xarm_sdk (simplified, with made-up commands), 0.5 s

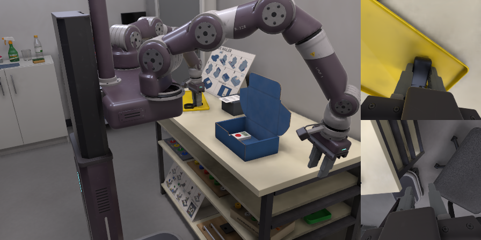R 410 -471 142, 0 21 -98, -4 -98 -21, 30. L 510 474 20, 5 1 -100, 7 -100 -1, 32. Base. Camera -246 -1017 635, 37 84 -39, 91 -41 -4
right.set_servo_cartesian([410.0, -470.8, 141.5, -167.6, 0.3, -2.6])
right.set_gripper_position(274)
left.set_servo_cartesian([510.5, 473.5, 19.5, -179.6, -2.8, 3.9])
left.set_gripper_position(286)
base.move(0.0, 0.0, 0.0)

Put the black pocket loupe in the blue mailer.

right.set_servo_cartesian([409.9, -470.8, 141.6, -167.6, 0.3, -2.6])
left.set_servo_cartesian([510.4, 473.3, 37.9, -179.6, -2.8, 3.9])
left.set_gripper_position(259)
